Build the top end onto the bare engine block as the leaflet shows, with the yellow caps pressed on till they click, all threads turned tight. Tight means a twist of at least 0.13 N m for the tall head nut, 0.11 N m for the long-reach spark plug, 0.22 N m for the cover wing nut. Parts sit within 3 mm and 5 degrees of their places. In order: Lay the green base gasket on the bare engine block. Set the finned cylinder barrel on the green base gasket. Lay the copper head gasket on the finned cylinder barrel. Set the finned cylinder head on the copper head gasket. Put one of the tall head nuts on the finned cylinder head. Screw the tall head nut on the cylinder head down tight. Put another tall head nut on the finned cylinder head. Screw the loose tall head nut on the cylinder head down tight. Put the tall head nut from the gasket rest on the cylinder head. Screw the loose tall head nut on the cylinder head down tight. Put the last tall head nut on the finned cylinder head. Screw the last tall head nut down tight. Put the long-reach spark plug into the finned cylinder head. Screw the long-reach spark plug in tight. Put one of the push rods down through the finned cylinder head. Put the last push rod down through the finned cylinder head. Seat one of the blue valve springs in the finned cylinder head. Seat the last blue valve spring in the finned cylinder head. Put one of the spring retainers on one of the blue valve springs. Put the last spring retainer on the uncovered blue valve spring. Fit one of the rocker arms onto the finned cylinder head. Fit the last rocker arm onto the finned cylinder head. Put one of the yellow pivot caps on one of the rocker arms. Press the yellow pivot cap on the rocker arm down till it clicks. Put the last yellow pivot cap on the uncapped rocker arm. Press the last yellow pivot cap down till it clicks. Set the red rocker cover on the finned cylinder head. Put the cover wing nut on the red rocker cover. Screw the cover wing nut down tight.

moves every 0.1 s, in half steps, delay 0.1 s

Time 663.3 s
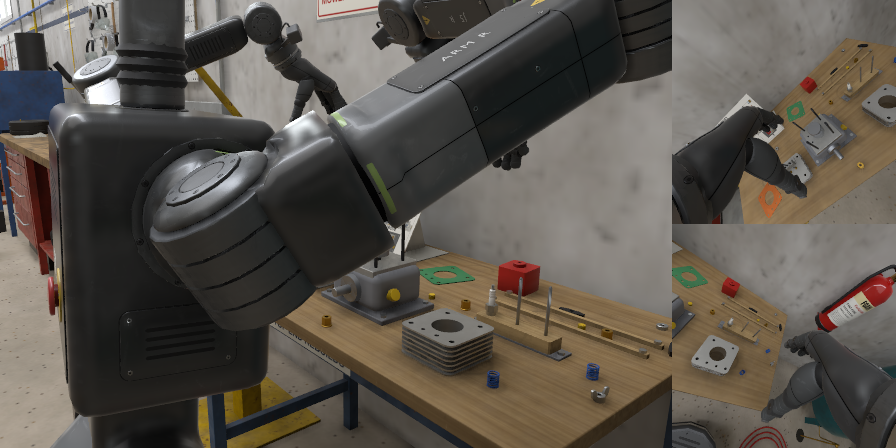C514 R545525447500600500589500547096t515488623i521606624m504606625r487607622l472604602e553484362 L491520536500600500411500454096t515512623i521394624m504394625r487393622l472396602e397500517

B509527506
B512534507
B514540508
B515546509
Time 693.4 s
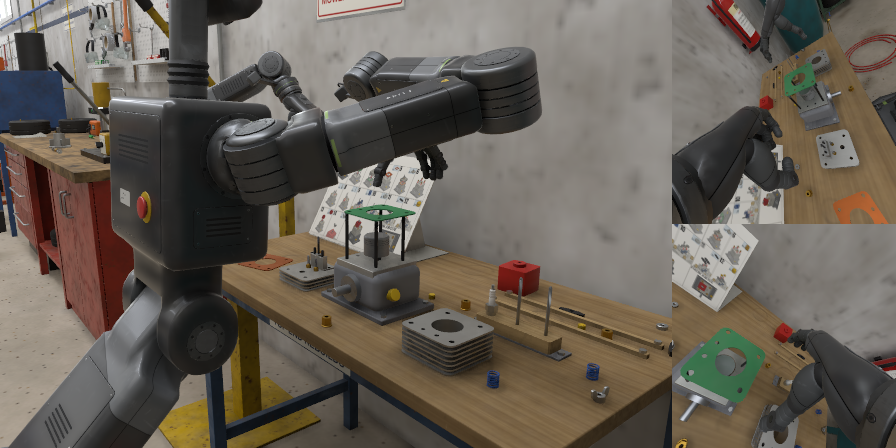C514 R531546531500600499580500560096t515478617i521617618m504618618r487618614l472615595e554501449 L479537599499600499416500555021t517478606i517428607m506456574r490459566l478461560e393523614

R446530572e479504602 L437464570502482501500
R456532559e480508580 L445466564502484501500
R474536535 L458472549500488500500
R488538513 L470480533502492501500
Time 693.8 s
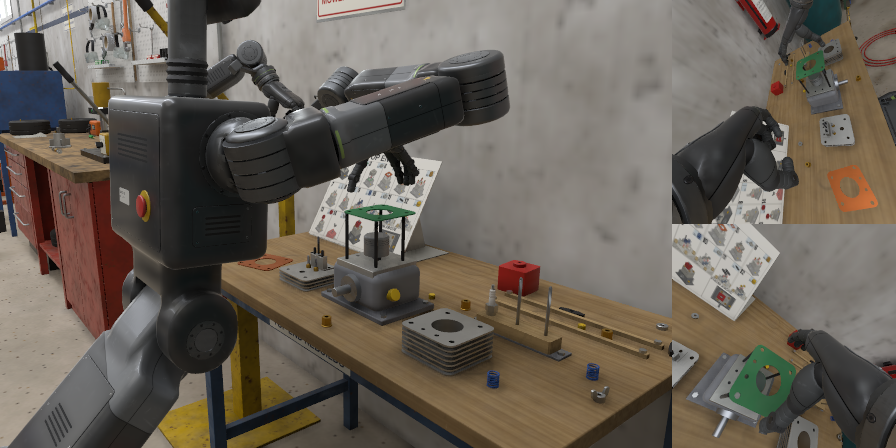C514 R520552547501600500581500559096t515477617i521617618m504618618r487618614l472615595e550501470 L467530614500600500410500543021t517478606i517428607m506456574r490459566l478461560e383521612

R499520502 L485486516503494500500
hold
L500498497500500500500
R500498497
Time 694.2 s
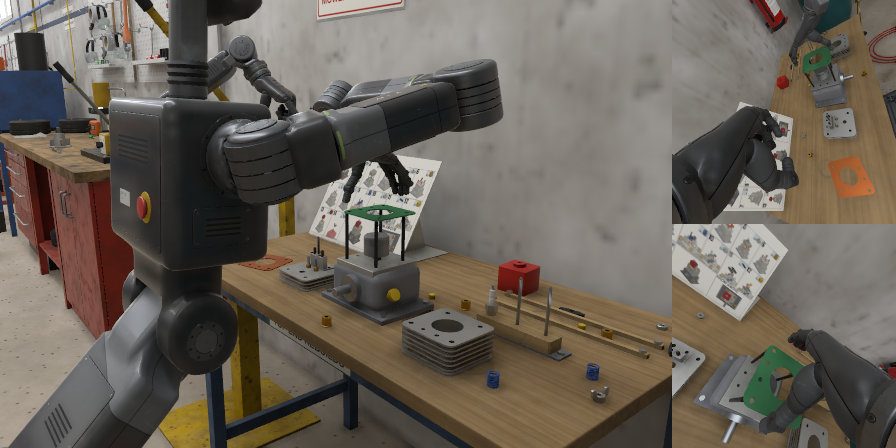C514 R519557549500600500581500559096t515477617i521617618m504618618r487618614l472615595e550503473 L463528619500600501408500539021t517478606i517428607m506456574r490459566l478461560e381521611

L500498497
hold
hold
R499496494 L502496491
hold
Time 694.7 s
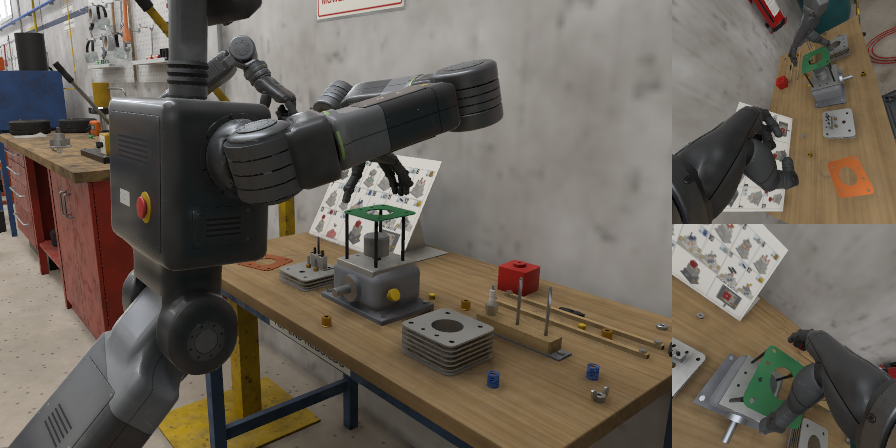C514 R519557549500600500581500559096t515477617i521617618m504618618r487618614l472615595e550503473 L463528619500600500408500539021t517478606i517428607m506456574r490459566l478461560e381521611

L502496494
R501498496
hold
hold
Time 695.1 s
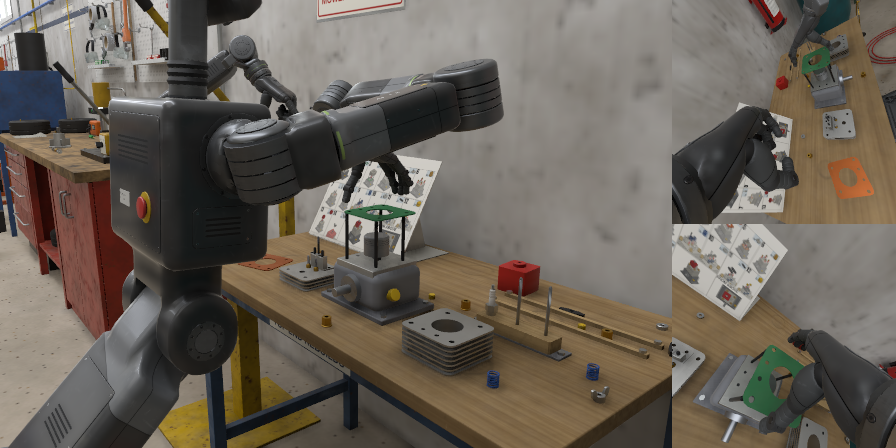C514 R519557548500600500581500559096t515477617i521617618m504618618r487618614l472615595e550503473 L463528619500600500408500540021t517478606i517428607m506456574r490459566l478461560e382521611

hold
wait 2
R500516493
R503534490
R503540490
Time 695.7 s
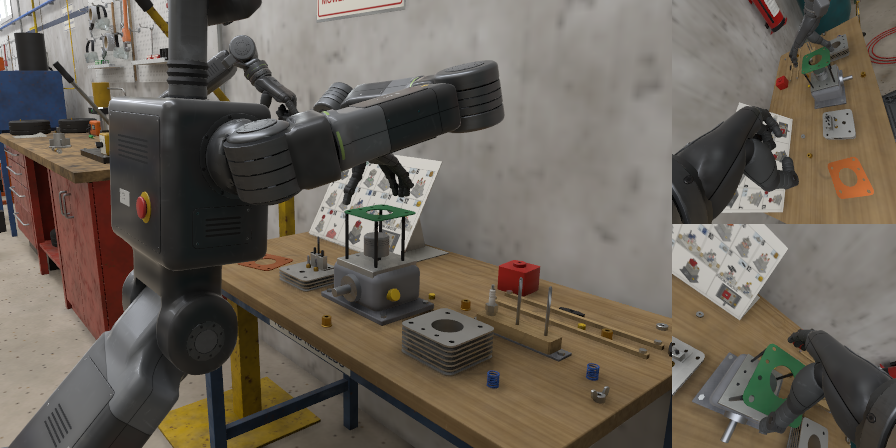C514 R519559548501600500581500559096t515477617i521617618m504618618r487618614l472615595e550504473 L463528619500600500408500540021t517478606i517428607m506456574r490459566l478461560e382521611

R502532494502500501500
R500518497
R500506497
hold
